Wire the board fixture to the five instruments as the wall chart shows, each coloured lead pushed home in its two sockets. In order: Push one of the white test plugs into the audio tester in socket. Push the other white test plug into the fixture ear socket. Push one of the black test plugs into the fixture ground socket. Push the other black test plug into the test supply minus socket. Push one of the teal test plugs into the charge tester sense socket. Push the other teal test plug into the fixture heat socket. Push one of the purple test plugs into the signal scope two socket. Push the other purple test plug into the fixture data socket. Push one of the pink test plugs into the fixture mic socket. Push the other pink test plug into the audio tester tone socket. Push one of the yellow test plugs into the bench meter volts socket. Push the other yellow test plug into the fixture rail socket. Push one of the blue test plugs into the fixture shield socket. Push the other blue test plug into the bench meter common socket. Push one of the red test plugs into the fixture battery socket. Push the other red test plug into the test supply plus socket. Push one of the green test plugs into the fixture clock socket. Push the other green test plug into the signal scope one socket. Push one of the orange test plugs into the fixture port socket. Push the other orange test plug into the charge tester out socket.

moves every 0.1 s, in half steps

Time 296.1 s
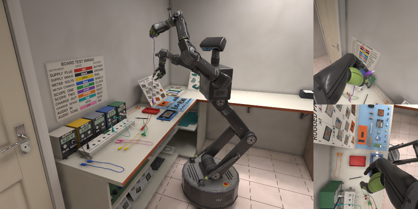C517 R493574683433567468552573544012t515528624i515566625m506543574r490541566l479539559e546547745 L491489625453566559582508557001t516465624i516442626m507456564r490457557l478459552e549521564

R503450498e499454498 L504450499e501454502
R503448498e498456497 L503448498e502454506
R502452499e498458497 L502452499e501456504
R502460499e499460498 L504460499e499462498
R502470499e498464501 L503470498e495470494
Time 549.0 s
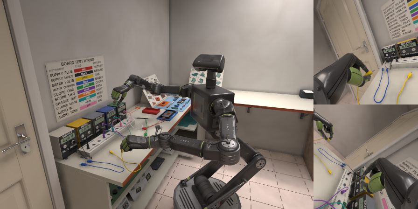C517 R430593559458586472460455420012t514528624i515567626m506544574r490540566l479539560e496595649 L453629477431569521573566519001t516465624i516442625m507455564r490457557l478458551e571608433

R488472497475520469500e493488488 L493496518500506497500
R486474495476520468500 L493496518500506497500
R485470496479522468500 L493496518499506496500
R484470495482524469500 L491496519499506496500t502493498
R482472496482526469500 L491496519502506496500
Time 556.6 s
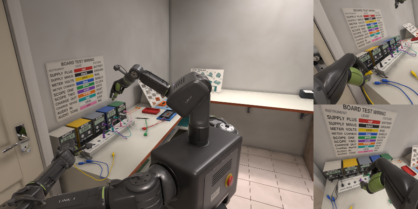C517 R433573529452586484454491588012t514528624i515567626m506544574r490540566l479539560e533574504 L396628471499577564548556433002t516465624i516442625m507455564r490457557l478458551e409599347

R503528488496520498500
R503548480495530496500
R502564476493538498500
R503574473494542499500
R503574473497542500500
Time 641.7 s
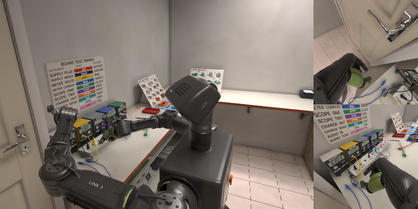C517 R421625491429570507506496600010t515529624i515565625m506544575r490540566l479539559e515604508 L387614455493576565562452563010t515471625i515436625m507457574r490460566l479461560e429584368

R504570472495538489500
R503576478496534491500
R503578480498528494500e460536462
R503560488499516496500e479530475
R502536496e495520489
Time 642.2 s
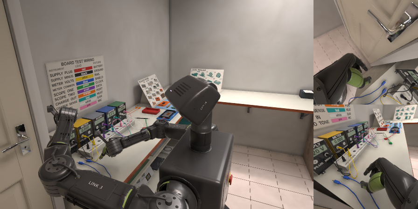C517 R422643487436574521529498596010t515529624i515565625m506544575r490540566l479539559e503613499 L387614455493576565562452563010t515471625i515436625m507457574r490460566l479461560e429584368

R502518499e500508497
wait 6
R502496499
hold
hold
hold
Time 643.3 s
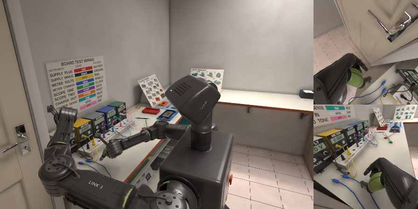C517 R422646487437575521529498596010t515529624i515565625m506544575r490540566l479539559e503614498 L387614455493576565562452563010t515471625i515436625m507457574r490460566l479461560e429584368

R500506500
R500516500
R498528501500502500500
R497534502
R488530504498502501500
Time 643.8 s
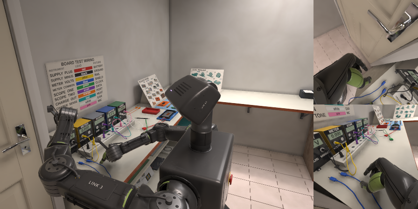C517 R421653488437575522530498595010t515529624i515565625m506544575r490540566l479539559e504617497 L387614455493576565562452563010t515471625i515436625m507457574r490460566l479461560e429584368

R477520509
R470508510
R464500509e479492485
R463496510e475490483
R463498510501500502500e477494482
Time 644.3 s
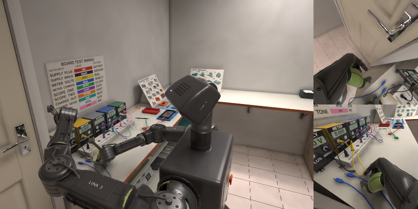C517 R411655491437574522531499595010t515529624i515565625m506544575r490540566l479539559e499617494 L387614455493576565562452563010t515471625i515436625m507457574r490460566l479461560e429584368

R462496513
R461496511
R463496510
R464496509
R475496506
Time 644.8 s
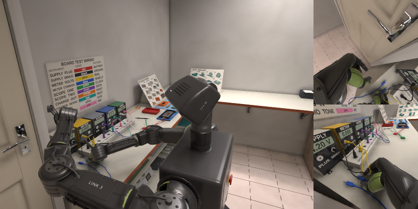C517 R400655495437574522531498595010t515529624i515565625m506544575r490540566l479539559e493616488 L387614455493576565562452563010t515471625i515436625m507457574r490460566l479461560e429584368

R486498505
R494498502
hold
hold
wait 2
R496498498500512500500
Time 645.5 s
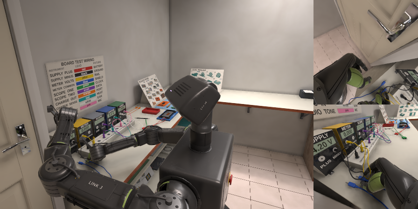C517 R399655495436574522531498595010t515529624i515565625m506544575r490540566l479539559e492616487 L387614455493576565562452563010t515471625i515436625m507457574r490460566l479461560e429584368

R492498496502520499500
R494496495502514499500
hold
hold
R502498499
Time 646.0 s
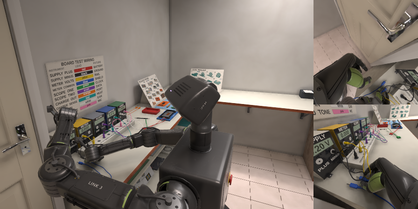C517 R398655495439574528540498592010t515529624i515565625m506544575r490540566l479539559e488616482 L387614455493576565562452563010t515471625i515436625m507457574r490460566l479461560e429584368

hold
hold
R502500499
R502504499
R502506499
R502506499
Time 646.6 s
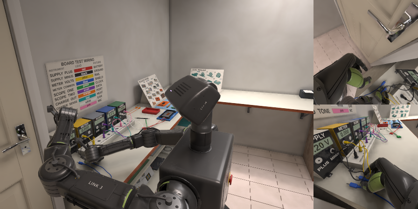C517 R398656495439574528540498592010t516529624i515565625m506544575r490540566l479539559e488617481 L387614455493576565562452563010t515471625i515436625m507457574r490460566l479461560e429584368

R502508499
R502498499
Rt498499500
hold
hold
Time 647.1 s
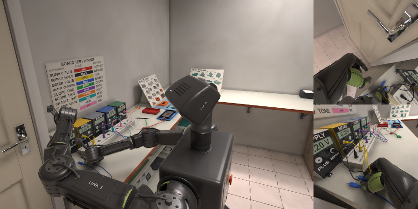C517 R398656495439574528540498592010t516530624i515565625m506544575r490540566l479539559e488617481 L387614455493576565562452563010t515471625i515436625m507457574r490460566l479461560e429584368

R503498500t498499501
hold
hold
Rt497499500
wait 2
R500496500
R499494498
R496494498t497499500
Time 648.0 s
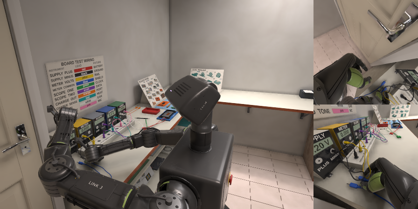C517 R398655495439574528540498592010t514529625i515565625m506544575r490540566l479539559e488616481 L387614455493576565562452563010t515471625i515436625m507457574r490460566l479461560e429584368

R495496496
Rt499499500
Rt500499500
R500498500
Rt501499500
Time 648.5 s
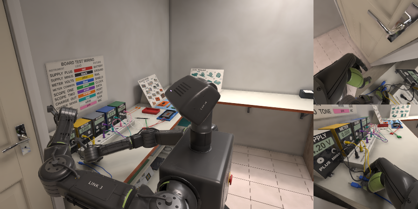C517 R397655495439574528540498592011t513528625i515565625m506544575r490540566l479539559e487616480 L387614455493576565562452563010t515471625i515436625m507457574r490460566l479461560e429584368

hold
hold
R502500499t501501500
R502502499
R502504499t501501500
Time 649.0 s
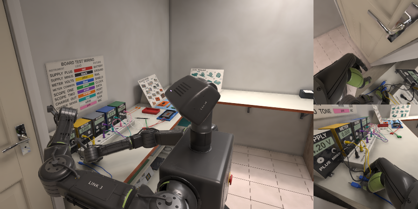C517 R396655495439574528540498592011t515528625i515565625m506544575r490540566l479539559e487616480 L387614455493576565562452563010t515471625i515436625m507457574r490460566l479461560e429584368

R502504499
R502498499
hold
hold
hold
Ri499500500
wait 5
Rt500505500i501495500
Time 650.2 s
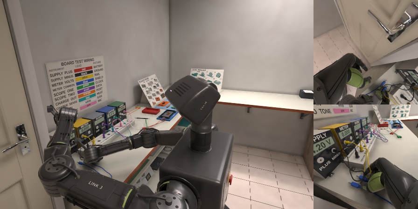C517 R396656495439574528540498592010t515529625i515565625m506544575r490540566l479539559e487617480 L387614455493576565562452563010t515471625i515436625m507457574r490460566l479461560e429584368

hold
Rt500505500i501494500
Rt499505500i500494500
Rt499505500i500494500
Rt499500500i500493500
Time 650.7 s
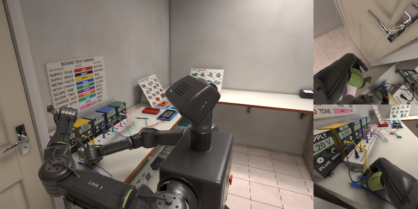C517 R397655495439574528540498592002t515535625i516560627m506544574r490540566l479539559e487617480 L387614455493576565562452563010t515471625i515436625m507457574r490460566l479461560e429584368

Rt500506499i501492498
Rt501513496i502485495m501500497r500500498l500500498
Rt502521493i504480492r500500497
Rt502521493i504480492m500500497l501500497
Rm500500497r500500497
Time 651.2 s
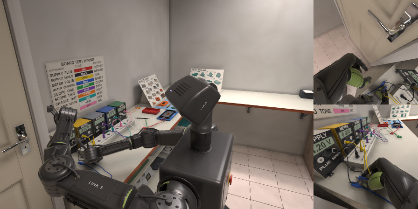C517 R396656494439574528540498592000t515536625i520557627m506544572r490540563l479539557e487617480 L387614455493576565562452563010t515471625i515436625m507457574r490460566l479461560e429584368

Rm500500497r500500497l501501498
Rm500500497l501500498
Rm500500497r500500497l500500498
hold
Rm500500497r500501497l500500498
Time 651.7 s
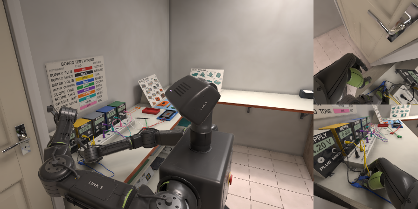C517 R396655494439574528540498592000t514537625i524556627m506544567r490540559l479540554e487617480 L387614455493576565562452563010t515471625i515436625m507457574r490460566l479461560e429584368

hold
Rm500500497r500501498l500501498
hold
hold
Rm500501499r500501499l500501499
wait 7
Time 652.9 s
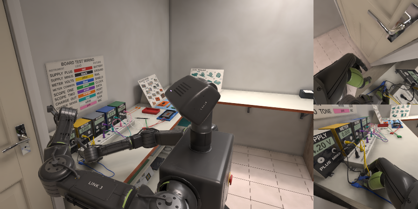C517 R396655494439574528540498592000t514537625i524556627m506545563r490542556l478541551e487617480 L387614455493576565562452563010t515471625i515436625m507457574r490460566l479461560e429584368

hold
hold
hold
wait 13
Rr499501500
Rt503512495i495486494m500500502r500500501l501500501
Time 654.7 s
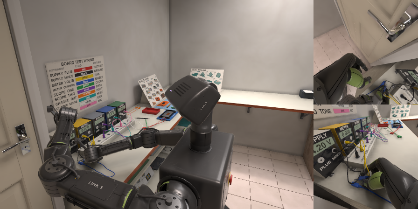C517 R396655494439574528540498592000t514537625i524556627m506545563r490542556l478541551e487617480 L387614455493576565562452563010t515471625i515436625m507457574r490460566l479461560e429584368

R504498502t502501498i493498497m500499507r500499506l501499503
Rt502494500i494506499m500499507l501498507
Rt501494500i497507499m500500506r500499504l500499504
Rt501494500i498507499m500500502r500498504
Rt500497500i498504500m500500502l500500502
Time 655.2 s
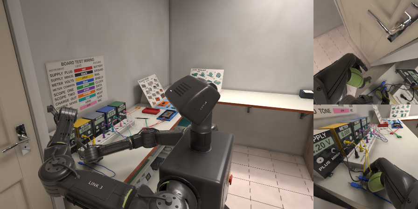C517 R397656495439574528540498592009t515530624i516564625m506544571r490540563l478540556e488617480 L387614455493576565562452563010t515471625i515436625m507457574r490460566l479461560e429584368

Rt500499500i499501500m500500502r500499503l500500502
Rm500500502
Rt500501500m500500502r500501501l500500501
Rr500501501
hold
Rm500500501l501499501
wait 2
R506490495
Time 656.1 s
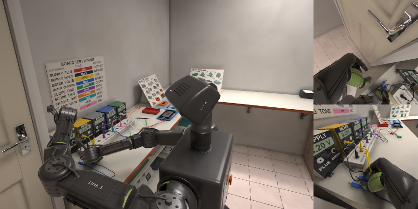C517 R397655495439574528540498592009t515530624i515564625m507544574r490540566l479539560e488617480 L387614455493576565562452563010t515471625i515436625m507457574r490460566l479461560e429584368

R514482492
R523474491
R529468486
R531466485
R531466485
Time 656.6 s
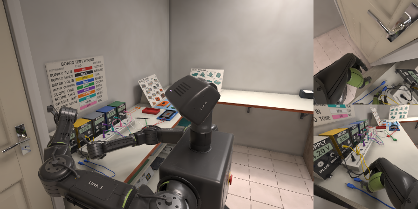C517 R403648491439574528540498592009t515530624i515564625m507544574r490540566l479539560e491615485 L387614455493576565562452563010t515471625i515436625m507457574r490460566l479461560e429584368

R531468485
R528470484
R523476488
R514484492
R506492495
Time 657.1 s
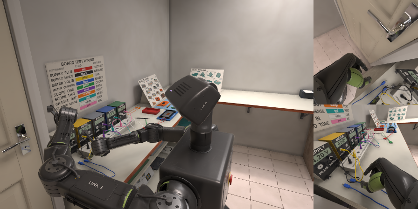C517 R409642488439574528540498592009t515530624i515564625m507544574r490540566l479539560e493614489 L387614455493576565562452563010t515471625i515436625m507457574r490460566l479461560e429584368

R503496498
hold
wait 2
R506500491t500499500i500501500e496496498
R512502479500502500500
R512508466500504500500
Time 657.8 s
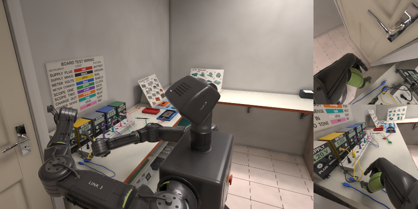C517 R410642486439574529540498591010t515529624i515565625m507544574r490540566l479539560e493614488 L387614455493576565562452563010t515471625i515436625m507457574r490460566l479461560e429584368

R509516459
R507516465500502500500
R506508478
R506502491
hold
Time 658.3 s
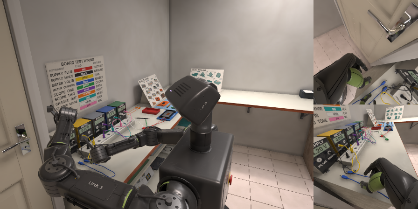C517 R412646479440574530542498591010t515529624i515565625m507544574r490540566l479539560e491617485 L387614455493576565562452563010t515471625i515436625m507457574r490460566l479461560e429584368

hold
hold
hold
R499506498
R497516500500502500500
R496528498
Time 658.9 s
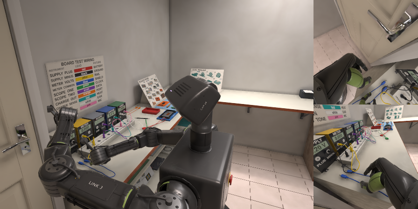C517 R411649479440574530543498590010t515529624i515565625m507544574r490540566l479539560e490618484 L387614455493576565562452563010t515471625i515436625m507457574r490460566l479461560e429584368

R492534499500502500500
R484530502500504500500
R478520507500506500500e485498479
R470510510
R465500516
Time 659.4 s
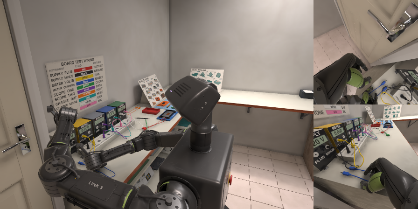C517 R405655481442575532546498589010t515529624i515565625m507544574r490540566l479539560e488619479 L387614455493576565562452563010t515471625i515436625m507457574r490460566l479461560e429584368

R464496519
R467496519
R466498518
R466498518
R466496518
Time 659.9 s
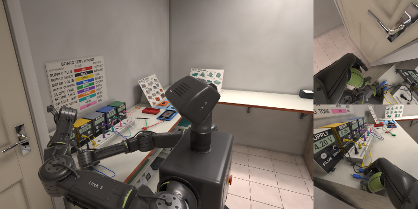C517 R394655487442575532546498589010t515529624i515565625m507544574r490540566l479539560e483617473 L387614455493576565562452563010t515471625i515436625m507457574r490460566l479461560e429584368

R467496516
R474496512
R486496508
R495498504
hold
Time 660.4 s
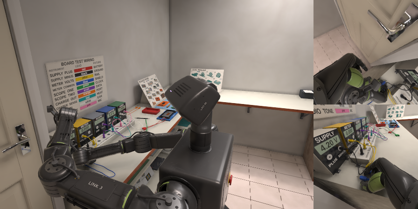C517 R389655489441575532546498589010t515529624i515565625m507544574r490540566l479539560e480615467 L387614455493576565562452563010t515471625i515436625m507457574r490460566l479461560e429584368

hold
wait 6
R503500500
R503502500
R502504499
R503506498
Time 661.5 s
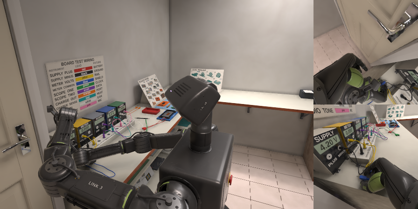C517 R389656490441574532546498589010t515529624i515565625m507544574r490540566l479539560e480615467 L387614455493576565562452563010t515471625i515436625m507457574r490460566l479461560e429584368

R502510499i499500500
R501496502
hold
Rt498498500
Rt499499500
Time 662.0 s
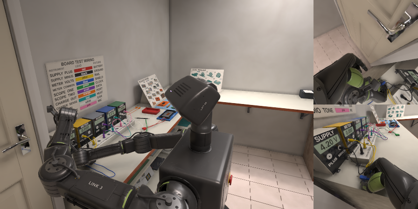C517 R389656489441575532546498589010t516530624i515565625m507544574r490540566l479539560e480615467 L387614455493576565562452563010t515471625i515436625m507457574r490460566l479461560e429584368

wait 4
Rt498499501
hold
hold
hold
Rt499506500i501496500
hold
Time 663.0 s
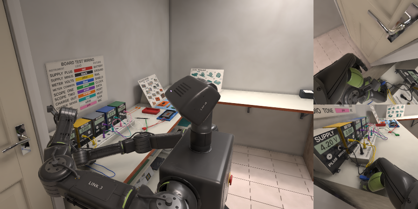C517 R389656489441574532546498589007t515531625i515563625m507544574r490540566l479539560e480615467 L387614455493576565562452563010t515471625i515436625m507457574r490460566l479461560e429584368

Rt500507499i501496500
R503500500t499507499i500496500
Ri500496500
Rt499501500i499500500
Rt500508498i501493498m500500499r500500499l500500499
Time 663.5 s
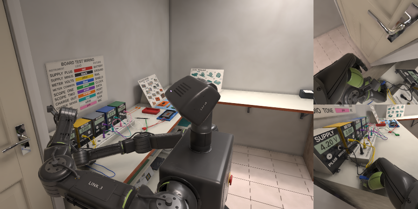C517 R389656489441574532546498589001t516536625i515560626m507544574r490540566l479539560e480616467 L387614455493576565562452563010t515471625i515436625m507457574r490460566l479461560e429584368

Rt500514495i502486495m500500497r500500497l500500497
Rt501518493i503483494l501500497
Rm500500497r500500497
Rt500512496i502489496m500500497r500500497l501501497
Rt499508498i501493498m500500497
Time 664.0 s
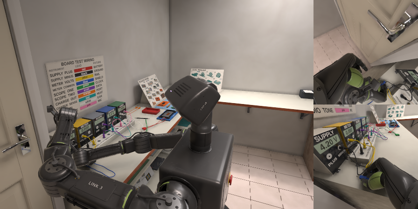C517 R389656489441574532546498589000t516537624i516559625m507544570r490540562l479539555e480616467 L387614455493576565562452563010t515471625i515436625m507457574r490460566l479461560e429584368

Rm500500497r500500497
Rm500500497r500500497l500500498
Rt500510497i502490497m500500497
R504498499t500513496i502487496m500500497r500501498l500501498
R515498494t501517494i503484494m500500497r499501498
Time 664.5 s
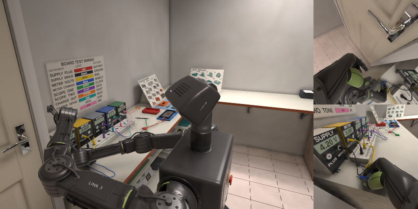C517 R389656489441574532546498589000t516537625i516559626m507544566r491540559l479540553e480616467 L387614455493576565562452563010t515471625i515436625m507457574r490460566l479461560e429584368

R532498486t500511496i501489496m500500497l500501499
R555494480496494501500m500501498r499501498l500501499
R572490477494488502500t500513496i501487496
R581482475492482503500t501515495i503485495r500501499l500501499e557512582
R579472476491478504500t501517494i503483494r500502499
